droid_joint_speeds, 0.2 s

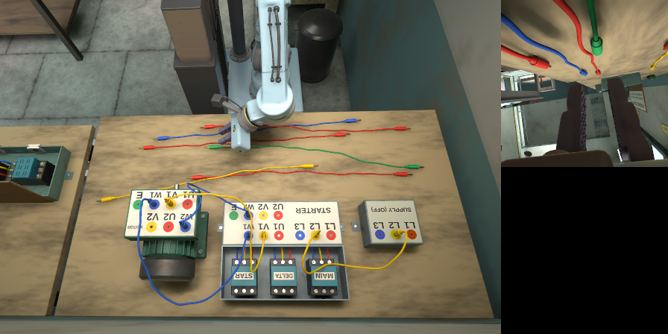R joints 111 5 21 129 -79 73 -75, -87 -335 56, -73 -2 -68, 2 -100 0, 19. Torso joints 291. Base. Camera 13 -753 779, -3 40 -92, 100 -1 -4

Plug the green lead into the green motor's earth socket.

[-0.02, 0.02, 0.00, 0.05, -0.07, -0.03, 0.09, 0.74, 0.000, 0.000, 0.000, 0.00]
